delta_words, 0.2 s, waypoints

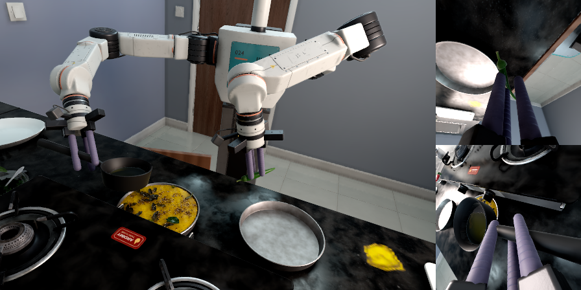R -290 410 577, 36 66 -66, -80 -15 -59, 33. L 142 415 610, 24 97 1, -27 6 96, 20. Camera 518, 5 49 87, 100 -10 0

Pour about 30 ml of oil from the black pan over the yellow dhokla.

R right 19 up 8 near 24 tipaway 0 close 33 L right 43 up 5 near 23 tipaway 1 cw 9 tipright 3 close 3
